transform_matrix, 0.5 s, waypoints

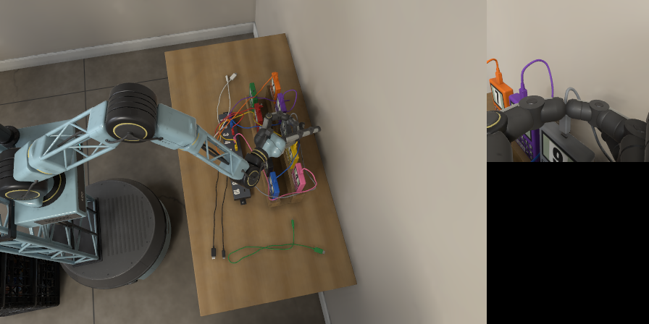R 948 73 268, 75 66 -4, 66 -75 2, 0, tips 0 -14 158, 30 107 171, 0 7 160, -30 43 185. Base. Camera 659 -485 1420, 7 34 -94, 98 -20 0
matrix: 0.014 0.656 0.754 0.948 0.044 -0.754 0.655 0.073 0.999 0.024 -0.039 0.268; gripper: 0.000; thumb: 0.000 -0.014 0.158; index: 0.030 0.107 0.171; middle: 0.000 0.007 0.160; ring: -0.030 0.043 0.185
base: 0.000 0.000 0.000

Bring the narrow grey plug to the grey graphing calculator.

matrix: 0.016 0.634 0.773 0.944 0.035 -0.773 0.633 0.068 0.999 0.017 -0.035 0.267; thumb: 0.000 -0.011 0.156; index: 0.030 0.110 0.169; middle: 0.000 0.003 0.157
